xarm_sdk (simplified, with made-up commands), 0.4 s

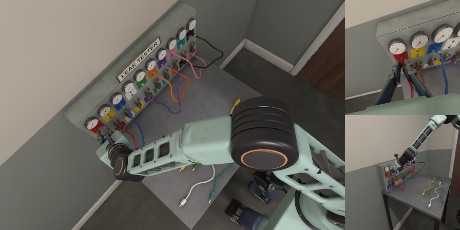R 710 272 211, 79 -2 -62, -2 -100 0, 13. Base. Camera 319 224 938, 30 -21 -93, -75 -65 -10
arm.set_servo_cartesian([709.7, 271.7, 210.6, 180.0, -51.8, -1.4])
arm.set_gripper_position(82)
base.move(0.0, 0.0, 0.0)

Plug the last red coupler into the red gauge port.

arm.set_servo_cartesian([722.2, 269.9, 210.5, 180.0, -52.1, -1.8])
arm.set_gripper_position(0)
